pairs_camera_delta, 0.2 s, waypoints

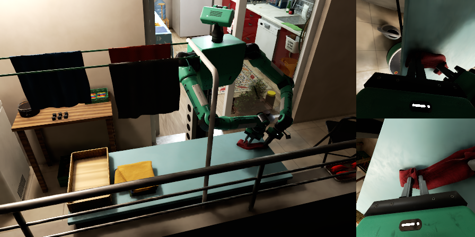R 468 161 1829, -31 71 63, 88 47 -9, 18. L 595 173 1827, -48 78 41, -84 -28 -46, 3. Base. Camera 2013, 1 -82 -58

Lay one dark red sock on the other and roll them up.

R: position x=+9 y=-6 z=-7 rotation rx=-2.1 ry=+3.4 rz=-4.9 grip=+1 | L: position x=+0 y=+0 z=+0 rotation rx=+0.0 ry=+0.0 rz=+0.1 grip=-3 | base forward=+0 left=+0 turn_left=+0.0
